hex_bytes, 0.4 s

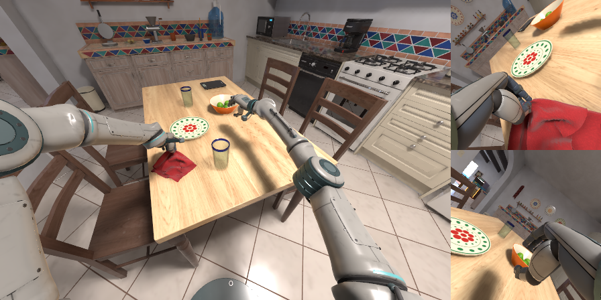R 38 388 720, -37 78 51, -45 -63 64, 45, tips 15 18 122, 21 77 123, 4 77 123, -13 78 119, -28 80 107. L -244 488 511, -1 100 7, 17 7 -98, 0, tips 16 -47 118, 21 -59 122, 4 -57 121, -12 -56 120, -28 -57 108. Camera 545, 0 69 73, 100 0 0

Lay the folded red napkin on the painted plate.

80080080080080080085A80080080080080080080080080080080080080080080080480E7D6800800800FFF7FE7E67FD7FD8147FC7FF81580780080C8007FF80C7FE
